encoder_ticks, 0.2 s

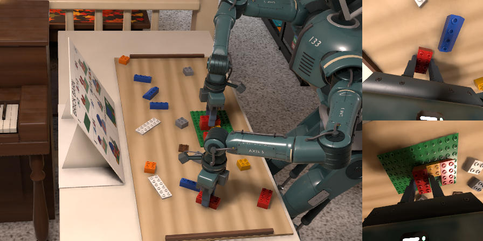R joints 98 -4 -106 81 -79 74 -106, 417 96 52, 0 0 -100, -14 99 0, 36. L joints 84 74 -95 91 89 -80 -8, 443 449 27, -1 -1 -100, -43 -90 1, 30. Torso joints 343. Base. Camera 653 1667 1189, -7 -80 -59, -100 2 9
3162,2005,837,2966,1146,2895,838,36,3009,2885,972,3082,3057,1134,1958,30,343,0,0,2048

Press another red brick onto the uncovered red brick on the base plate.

3160,2005,838,2963,1148,2896,835,42,3009,2884,971,3082,3056,1135,1958,0,344,0,0,2048
